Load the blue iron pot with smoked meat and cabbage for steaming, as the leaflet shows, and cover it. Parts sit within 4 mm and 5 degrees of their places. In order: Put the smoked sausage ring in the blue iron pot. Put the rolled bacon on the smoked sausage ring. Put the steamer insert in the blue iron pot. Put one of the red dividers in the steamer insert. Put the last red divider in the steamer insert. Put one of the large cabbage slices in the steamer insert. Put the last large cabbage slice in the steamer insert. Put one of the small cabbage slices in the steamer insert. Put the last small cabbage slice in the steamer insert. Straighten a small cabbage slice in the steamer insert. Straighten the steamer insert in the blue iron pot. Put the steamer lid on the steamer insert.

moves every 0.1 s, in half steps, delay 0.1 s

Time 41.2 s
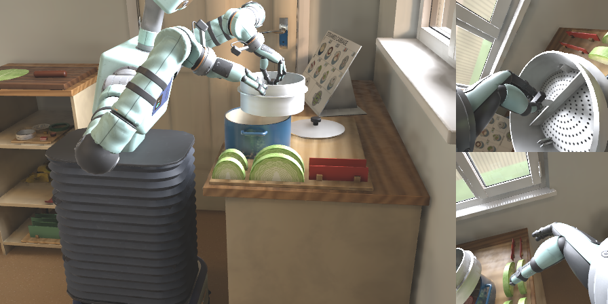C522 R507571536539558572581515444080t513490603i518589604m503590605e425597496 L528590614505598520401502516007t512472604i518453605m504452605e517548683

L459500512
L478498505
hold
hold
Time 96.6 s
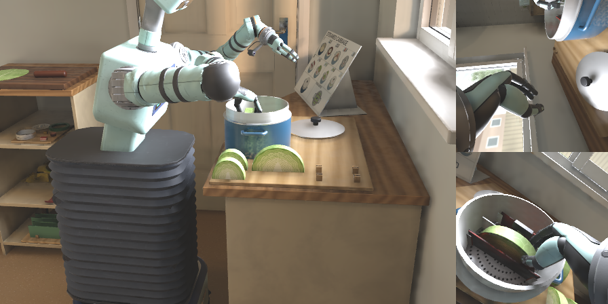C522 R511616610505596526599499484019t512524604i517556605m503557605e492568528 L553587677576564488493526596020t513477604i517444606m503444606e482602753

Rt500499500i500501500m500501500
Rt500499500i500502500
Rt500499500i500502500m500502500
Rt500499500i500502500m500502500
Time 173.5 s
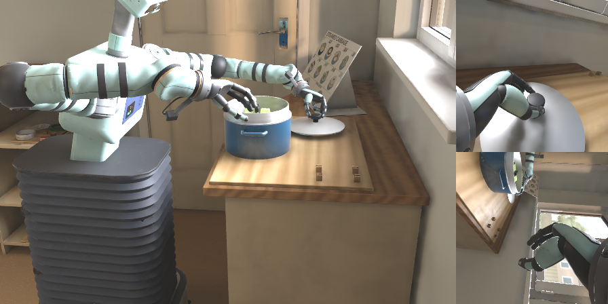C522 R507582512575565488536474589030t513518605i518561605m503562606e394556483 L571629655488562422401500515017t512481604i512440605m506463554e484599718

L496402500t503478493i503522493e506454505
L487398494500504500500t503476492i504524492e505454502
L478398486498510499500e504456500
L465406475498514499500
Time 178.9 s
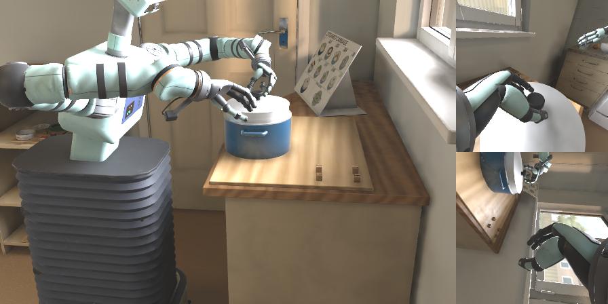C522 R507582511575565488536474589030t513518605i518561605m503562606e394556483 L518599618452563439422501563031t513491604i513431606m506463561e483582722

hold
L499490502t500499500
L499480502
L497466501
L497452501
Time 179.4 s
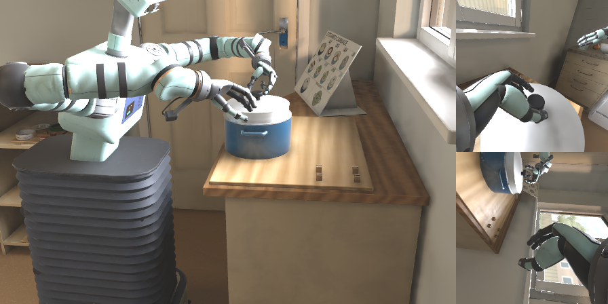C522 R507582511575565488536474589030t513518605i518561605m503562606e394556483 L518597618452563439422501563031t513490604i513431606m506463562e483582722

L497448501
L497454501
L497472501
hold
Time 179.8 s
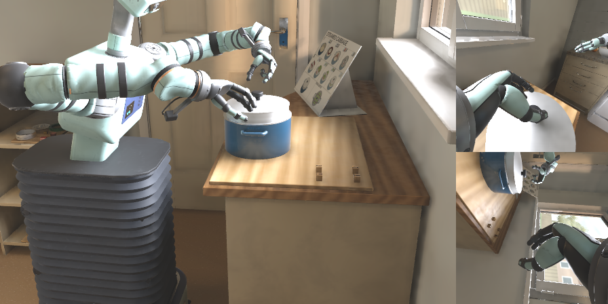C522 R507582511576564488536474589030t513518605i518561605m503562606e394556483 L518588618452563439422501563030t513490604i513431606m506463562e484577721

hold
hold
L501494516
L508490536
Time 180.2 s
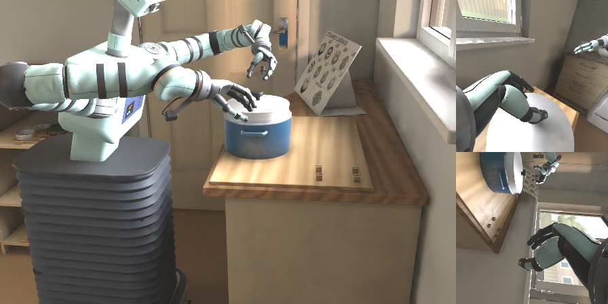C522 R507582511575565488536474589030t513518605i518561605m503562606e394556483 L519586619452563439422501563030t513490604i513431606m506463562e483577721

L516486562
L522482582
L523480594e465486528
L525480599e466490526
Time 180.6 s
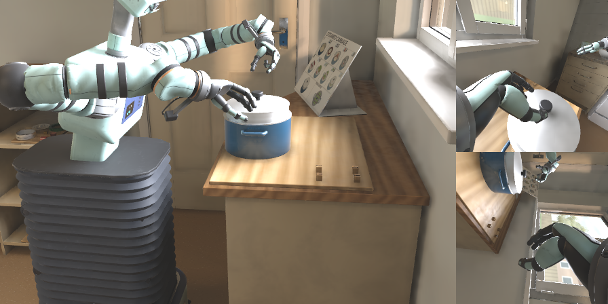C522 R507582511576565488536474589030t513518605i518561605m503562606e394556483 L523584633452563439422501563030t513490604i513431606m506463562e478576726

L525478595e479508517
L523480590e489522510
L517484569e496520505
L511490544e503518499
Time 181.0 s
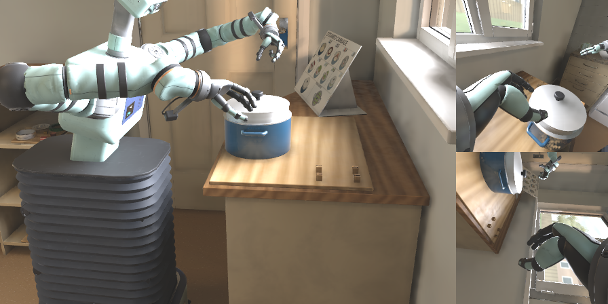C522 R507582511576565488536474589030t513518605i518561605m503562606e394557483 L528580652452563439422501562030t513490604i513431606m506463562e472576731

L503494521e506512496
hold
hold
hold
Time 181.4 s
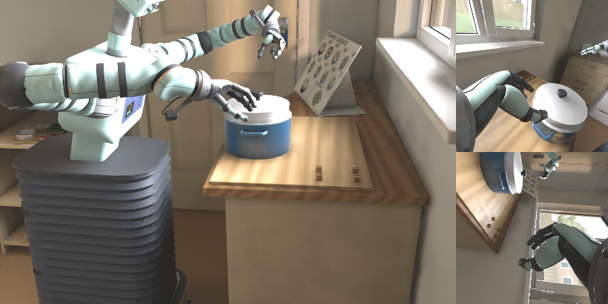C522 R507582512576565488536474589030t513518605i518561605m503562606e394556483 L529579657452563439422501563030t513490604i513431606m506463562e472578731

hold
hold
hold
hold
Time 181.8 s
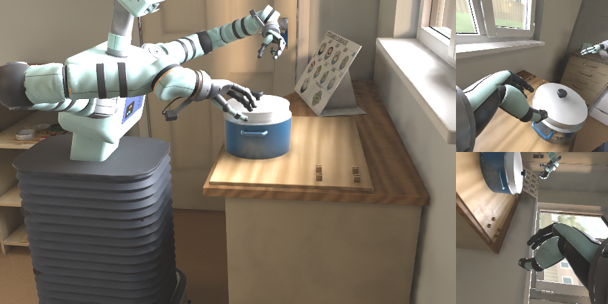C522 R507582512575565488536474589030t513518605i518561605m503562606e394556483 L529579656452563439422501563030t513490604i513431606m506463562e472578731

hold
hold
hold
hold
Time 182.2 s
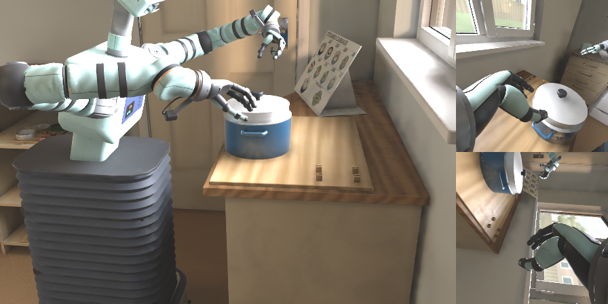C522 R507582512575565488536474589030t513518605i518561605m503562606e394556483 L529579656452563439422501563030t513490604i513431606m506463562e472578731

done
